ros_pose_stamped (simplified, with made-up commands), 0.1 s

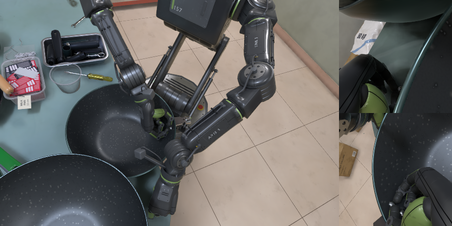R 475 161 80, -43 77 -48, 77 3 -63, 0, tips 18 35 106, 19 56 108, 6 44 68, -10 41 60, -21 40 55. L 697 242 -4, -1 -1 -100, -96 -26 1, 0, tips 17 -38 106, 19 -53 106, 7 -44 68, -10 -41 60, -22 -40 54. Camera 849 244 750, -53 -15 -83, -48 86 16
right_pose: {position: {x: 0.4749, y: 0.1607, z: 0.0804}, orientation: {x: -0.694, y: -0.510, z: -0.064, w: 0.504}}
right_gripper: {position: 0.0000}
right_thumb: {thumb_x: 0.0181, thumb_y: 0.0353, thumb_z: 0.1061}
right_index: {index_x: 0.0188, index_y: 0.0560, index_z: 0.1081}
right_middle: {middle_x: 0.0062, middle_y: 0.0437, middle_z: 0.0676}
right_ring: {ring_x: -0.0096, ring_y: 0.0410, ring_z: 0.0602}
right_little: {little_x: -0.0211, little_y: 0.0400, little_z: 0.0547}
left_pose: {position: {x: 0.6972, y: 0.2423, z: -0.0043}, orientation: {x: 0.795, y: -0.607, z: 0.000, w: 0.005}}
left_gripper: {position: 0.0000}
left_thumb: {thumb_x: 0.0174, thumb_y: -0.0381, thumb_z: 0.1058}
left_index: {index_x: 0.0192, index_y: -0.0526, index_z: 0.1063}
left_middle: {middle_x: 0.0065, middle_y: -0.0438, middle_z: 0.0675}
left_ring: {ring_x: -0.0098, ring_y: -0.0414, ring_z: 0.0600}
left_little: {little_x: -0.0216, little_y: -0.0402, little_z: 0.0544}

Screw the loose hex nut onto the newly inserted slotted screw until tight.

right_pose: {position: {x: 0.4748, y: 0.1607, z: 0.0804}, orientation: {x: -0.694, y: -0.510, z: -0.064, w: 0.504}}
right_gripper: {position: 0.0005}
right_thumb: {thumb_x: 0.0184, thumb_y: 0.0377, thumb_z: 0.1050}
right_index: {index_x: 0.0195, index_y: 0.0536, index_z: 0.1069}
right_middle: {middle_x: 0.0062, middle_y: 0.0437, middle_z: 0.0675}
right_ring: {ring_x: -0.0096, ring_y: 0.0411, ring_z: 0.0604}
right_little: {little_x: -0.0207, little_y: 0.0399, little_z: 0.0546}
left_pose: {position: {x: 0.6973, y: 0.2421, z: -0.0019}, orientation: {x: 0.795, y: -0.607, z: 0.001, w: 0.004}}
left_thumb: {thumb_x: 0.0178, thumb_y: -0.0390, thumb_z: 0.1047}
left_index: {index_x: 0.0190, index_y: -0.0520, index_z: 0.1060}
left_middle: {middle_x: 0.0064, middle_y: -0.0440, middle_z: 0.0672}
left_ring: {ring_x: -0.0102, ring_y: -0.0414, ring_z: 0.0592}
left_little: {little_x: -0.0212, little_y: -0.0402, little_z: 0.0545}
